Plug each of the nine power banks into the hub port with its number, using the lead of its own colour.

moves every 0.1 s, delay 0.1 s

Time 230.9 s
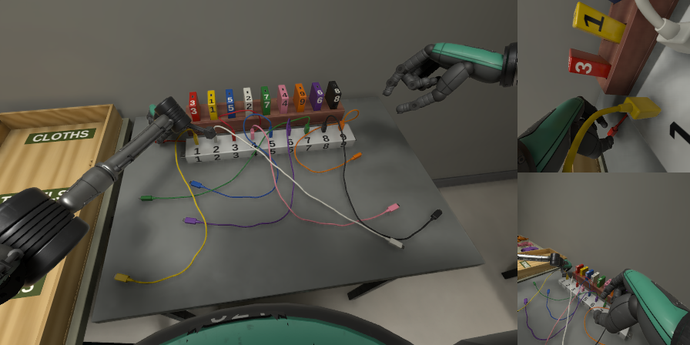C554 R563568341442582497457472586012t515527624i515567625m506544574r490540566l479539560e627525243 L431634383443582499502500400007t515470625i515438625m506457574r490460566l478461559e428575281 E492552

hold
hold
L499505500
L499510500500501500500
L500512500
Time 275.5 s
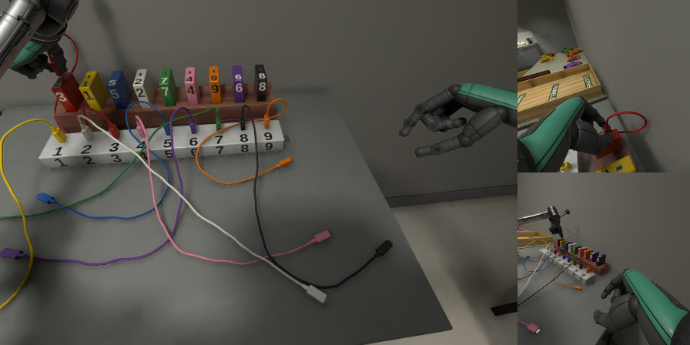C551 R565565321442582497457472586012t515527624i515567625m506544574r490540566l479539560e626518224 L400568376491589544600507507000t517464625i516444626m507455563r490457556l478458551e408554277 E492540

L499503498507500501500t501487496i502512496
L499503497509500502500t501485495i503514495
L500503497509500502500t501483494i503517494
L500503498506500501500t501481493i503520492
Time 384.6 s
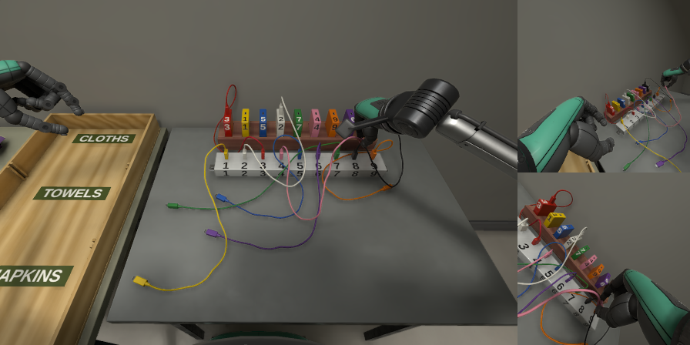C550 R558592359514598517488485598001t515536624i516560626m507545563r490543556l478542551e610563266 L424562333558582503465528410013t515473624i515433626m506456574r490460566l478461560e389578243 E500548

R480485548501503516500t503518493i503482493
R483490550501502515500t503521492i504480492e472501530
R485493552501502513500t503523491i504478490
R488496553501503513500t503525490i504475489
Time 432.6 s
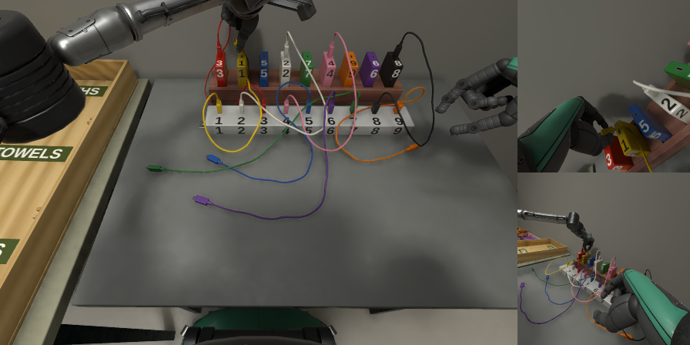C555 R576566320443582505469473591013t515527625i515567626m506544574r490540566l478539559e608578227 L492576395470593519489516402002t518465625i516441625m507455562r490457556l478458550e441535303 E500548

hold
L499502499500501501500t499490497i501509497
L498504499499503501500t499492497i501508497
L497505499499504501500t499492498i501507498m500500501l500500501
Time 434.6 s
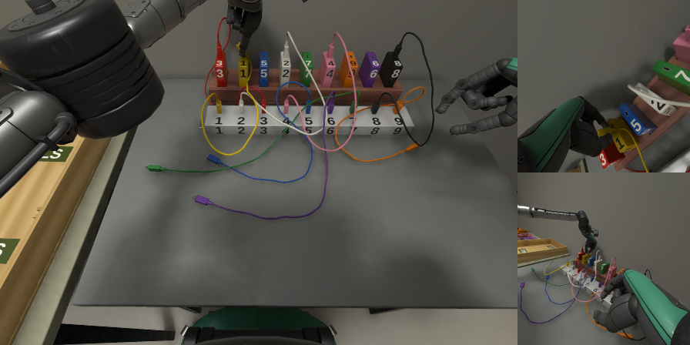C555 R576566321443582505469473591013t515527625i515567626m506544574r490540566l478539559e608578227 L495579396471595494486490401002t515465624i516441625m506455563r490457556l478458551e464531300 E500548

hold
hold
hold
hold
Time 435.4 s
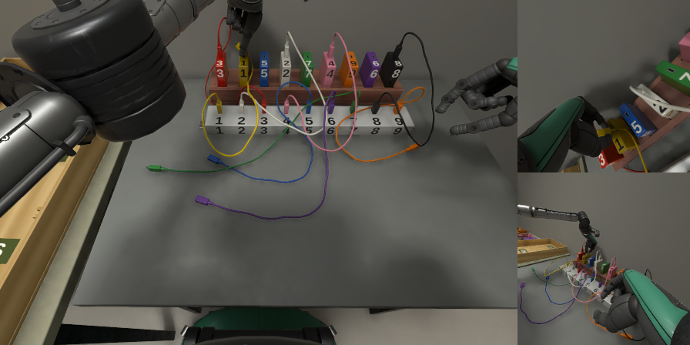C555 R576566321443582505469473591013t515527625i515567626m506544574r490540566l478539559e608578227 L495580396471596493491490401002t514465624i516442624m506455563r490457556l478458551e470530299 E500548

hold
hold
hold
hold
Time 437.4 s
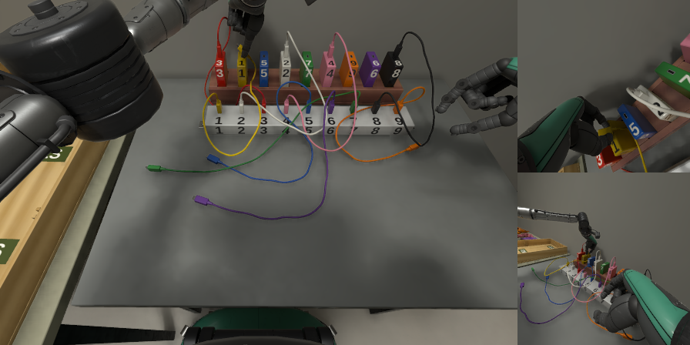C556 R576566320443582505469473591013t515527625i515567626m506544574r490540566l478539559e608578226 L495580395471596496493494400001t516465624i519442625m506455563r490457556l478458551e463532300 E500548

L493497498510496503500t503486495i499514494e473501504
L495498499507497502500t504483494i500517493
Lt503490497i500511496
Lt502489497i502510497
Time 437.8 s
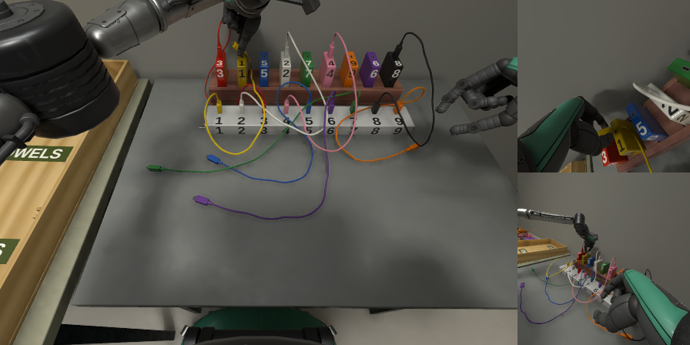C555 R576565320443582505469473591013t515527625i515567626m506544574r490540566l478539559e608578227 L493579396468594507498507400002t518465624i516442625m506455563r490456556l478458551e451533303 E500548

Lt500489497i501510497
hold
hold
hold
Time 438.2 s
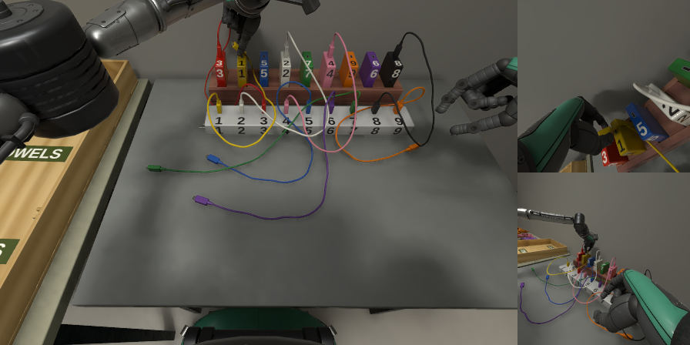C555 R576566320443582505469473591013t515527625i515567626m506544574r490540566l478539559e608578227 L493579396468594507498507400002t518465625i516441625m506455563r490456556l478458551e451533303 E500548

hold
hold
L500492500
L500482500t499491497i501510497
L500468500t499492497i501509497
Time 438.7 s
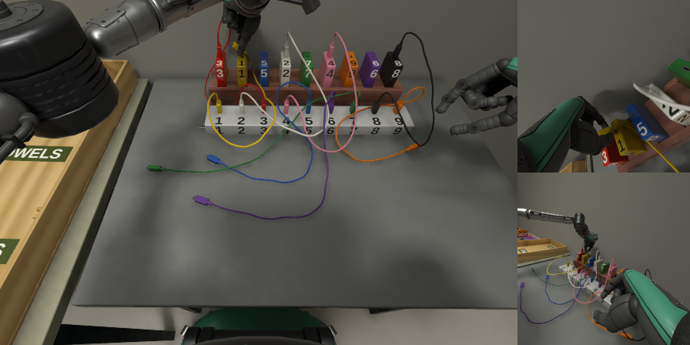C555 R576566320443582505469473591013t515527625i515567626m506544574r490540566l478539559e608578226 L493578396467594507498506400002t518465625i516441625m506455563r490456556l478458551e451533302 E500548

L499460498
L498457492501500499500
L497461483500501497500t500492498i501508497
L494472471500501496500i501509497
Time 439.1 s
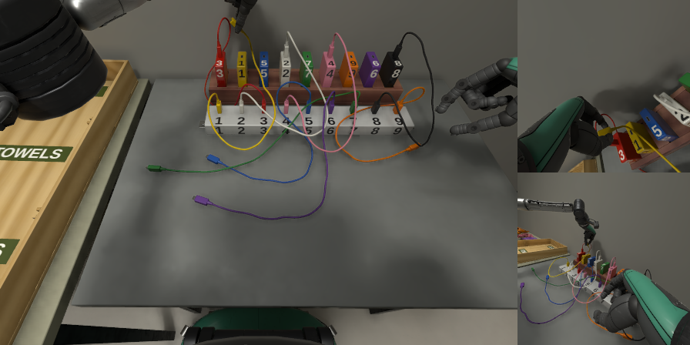C555 R576566320443582505469473591013t515527625i515567626m506544574r490540566l478539559e608578226 L492563394468594507498507400002t517465624i516441625m506455563r490456556l478458551e449527303 E500548

L491485461500502495500t500490497i501510497e451497497
L490495456500502494500t501488496i502511496e450501494
L491499454499502494500t501486495i502513495
L492501454499502494500t501485495i503515494
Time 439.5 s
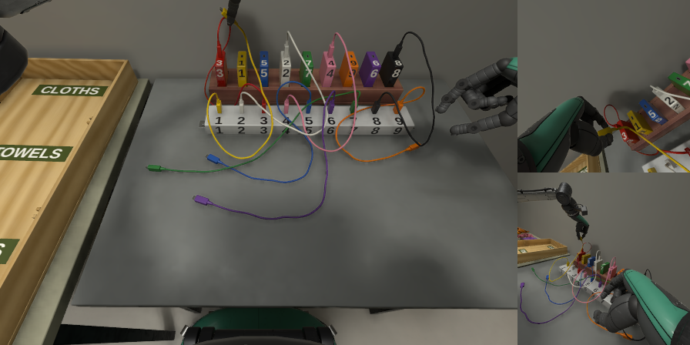C555 R576566320443582505469473591013t515527625i515567626m506544574r490540566l478539559e608578226 L489555380475596509496508400002t516465624i516441625m506455563r490456556l478458551e431525302 E500548

L491502454499502494500t501484495i503516494
L491503454498502494500t501484494
L491502454498502494500e468505485
L492502454499502494500e470504484
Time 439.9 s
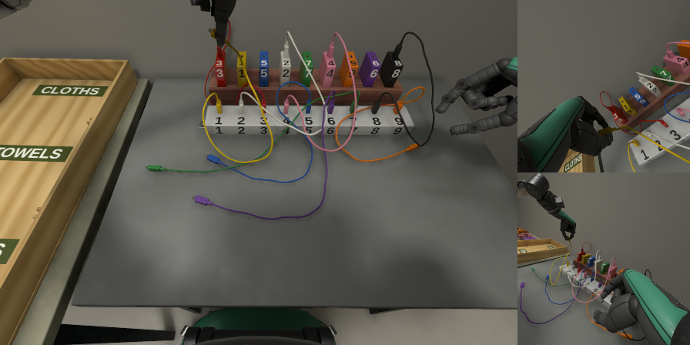C555 R576566320443582505469473591013t515527625i515567626m506544574r490540566l478539559e608578226 L485556359485598509493508401002t517465624i516441625m506455563r490456556l478458551e411529295 E500548

L492502456499501494500e473504484
L493503465498501495500
L495502476498501497500
L498501488
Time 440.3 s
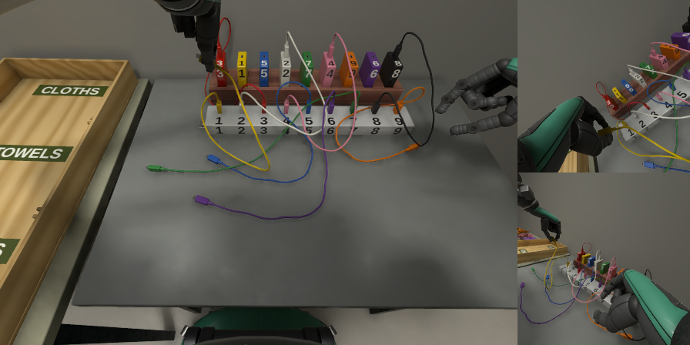C555 R576566321443582505469473591013t515527625i515567626m506544574r490540566l478539559e608578227 L482557343492599508492508401001t517465624i516441625m506455563r490456556l478458551e402531290 E500548

L500501496t500489497i501511496
Lt500494499i501507498
Li501507498
Lt500492498r500501500
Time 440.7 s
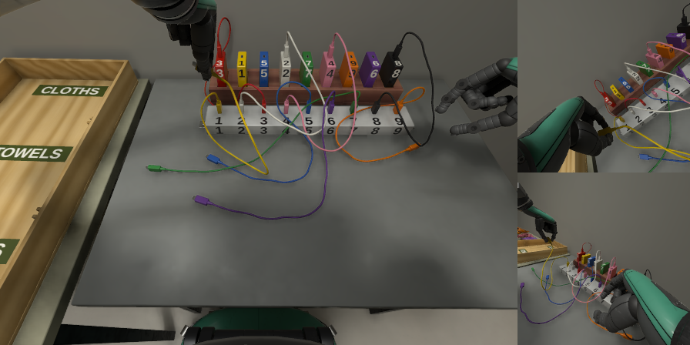C555 R576566320443582505469473591013t515527625i515567626m506544574r490540566l478539559e608578226 L482557341493599507491507401002t516466625i516441625m506455563r490456556l478458551e401531290 E500548

Lm500500501r500501501
B500497507
B499491521
B498484540
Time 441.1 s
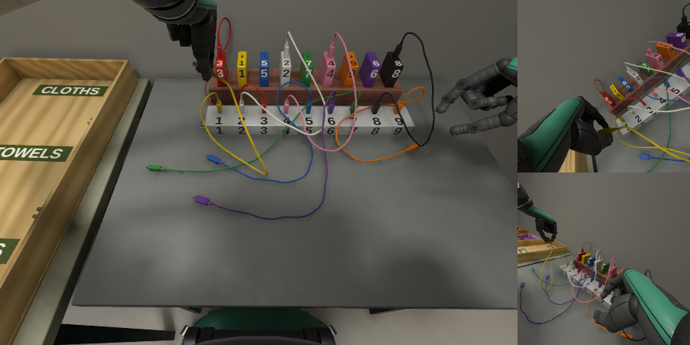C555 R576565321443582505469473591013t515527625i515567626m506544574r490540566l478539559e608578227 L482557341493599507491507401003t516466625i516441625m506455563r490457556l478458551e402531290 E500548

L502499499 B497478555
B497473565
B497471569
B498472568
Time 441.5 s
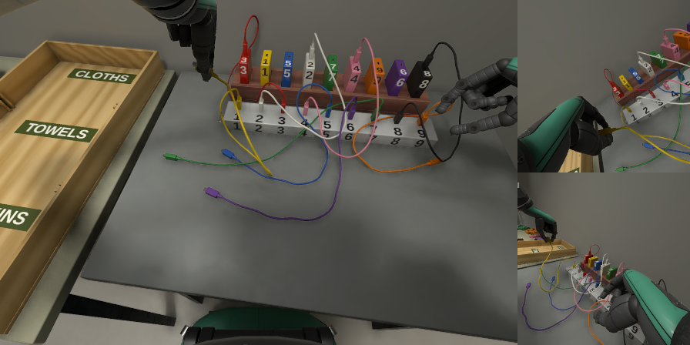C555 R576565321443582505469473591013t515527625i515567626m506544574r490540566l478539559e609578229 L482557341493599507491507401003t516466625i516441625m506455564r490457557l478458551e401531287 E500548

B498475561
B498479550
B498486534
B499494516
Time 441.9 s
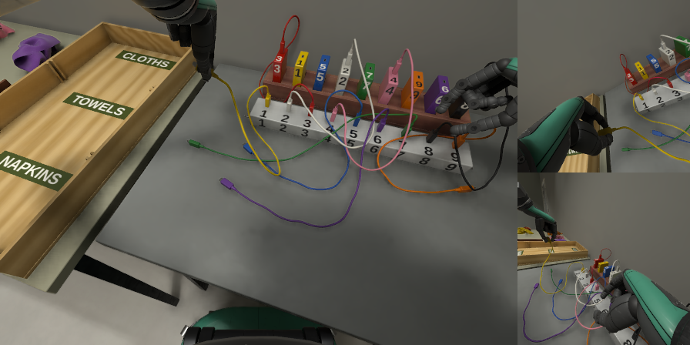C555 R576566320443582504469473591013t515527625i515567626m506544574r490540566l478539559e608578227 L482557341493599507491507401003t516466625i516441625m506455564r490457557l478458551e401531289 E500548

hold
hold
hold
hold
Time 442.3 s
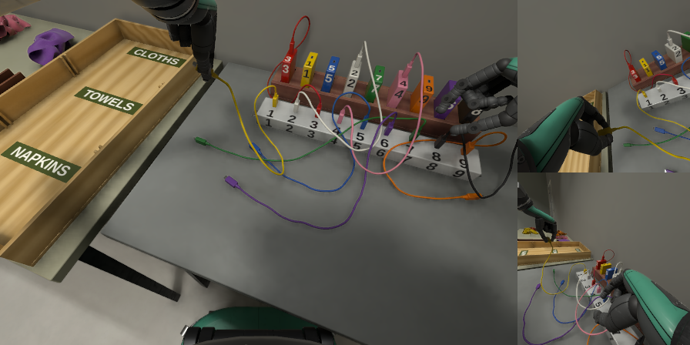C555 R576565320443582505469473591013t515527625i515567626m506544574r490540566l478539559e608578227 L482557341493599507491507401003t516466625i516441625m506455564r490457557l478458551e402531290 E500548

hold
L495502495500502498500
L487505489499505495500t502491497i501508497
L476508481498508491500m500500499r500500499
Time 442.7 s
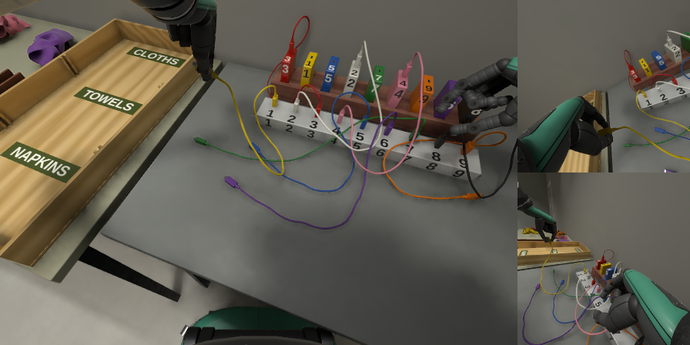C555 R576566320443582505469473591013t515527625i515567626m506544574r490540566l478539559e608578226 L481558340494600507490507401003t516466625i516441625m506455564r490457557l478458551e400531289 E500548

L470510475497511488500
L467512471497512487500t501490497i501509497
L467513471497513487500t500488496i501511496
L467513471497513487500t501486496i502513496
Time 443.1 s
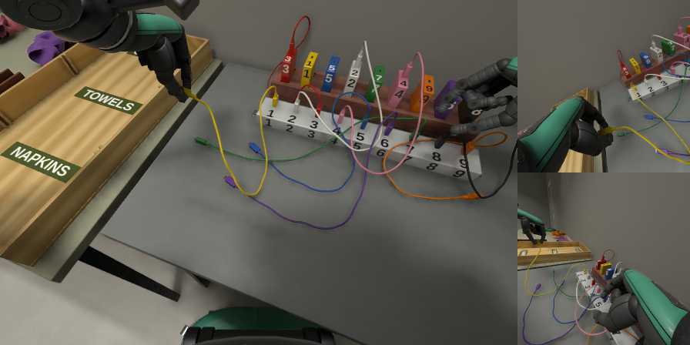C555 R576566320443582505469473591013t515527625i515567626m506544574r490540566l478539559e608578227 L469563330512599503476505403002t517465624i516441625m506455563r490457556l478458551e379534264 E500548

L468513471496513486500t501485495i502515495
L468513471496513486500t502483494i503517494
L467513472496513486500t502481493i504519492
L467514472497513486500
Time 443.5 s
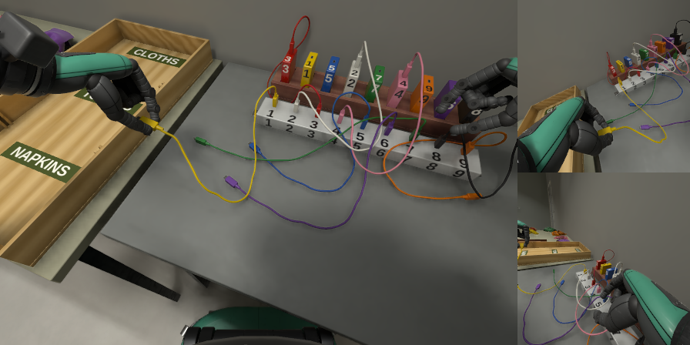C555 R576566321443582505469473591013t515527625i515567626m506544574r490540566l478539559e608578227 L458567319528596495461506408001t516465624i516441625m506455563r490457556l478458551e371529242 E500548

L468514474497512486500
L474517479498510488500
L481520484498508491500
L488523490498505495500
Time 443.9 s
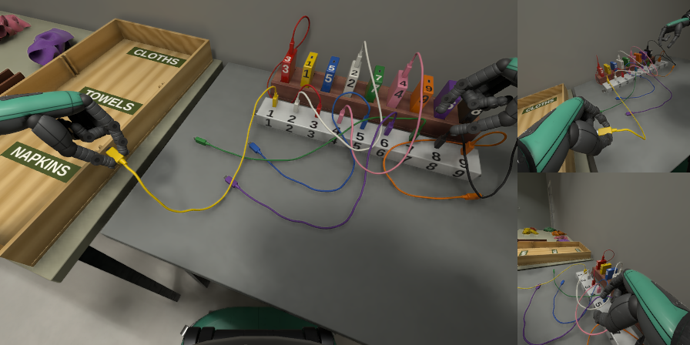C555 R576566321443582505469473591013t515527625i515567626m506544574r490540566l478539559e608578227 L445573309543589486448512415001t515464624i520442625m506455563r490457556l478458551e371522223 E500548

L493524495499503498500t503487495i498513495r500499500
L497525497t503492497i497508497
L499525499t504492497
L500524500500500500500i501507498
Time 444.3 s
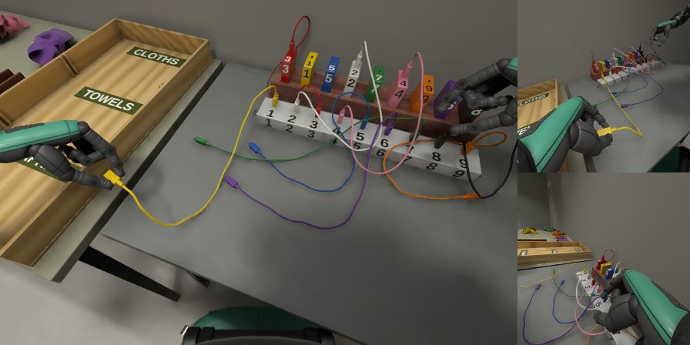C555 R576566320443582505469473591013t515527625i515567626m506544574r490540566l478539559e608578227 L442583306547587482445513418002t516466624i516442625m506455563r490457556l478458551e371522222 E500548

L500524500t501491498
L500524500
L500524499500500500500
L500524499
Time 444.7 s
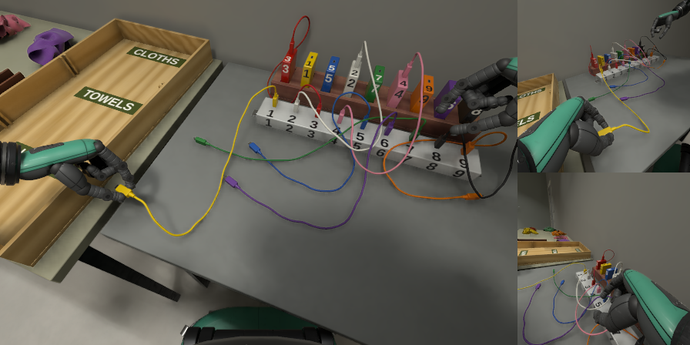C555 R576566320443582505469473591013t515527625i515567626m506544574r490540566l478539559e608578227 L442595306547586482445513418002t518465624i516441625m506455563r490457556l478458551e370525226 E500548

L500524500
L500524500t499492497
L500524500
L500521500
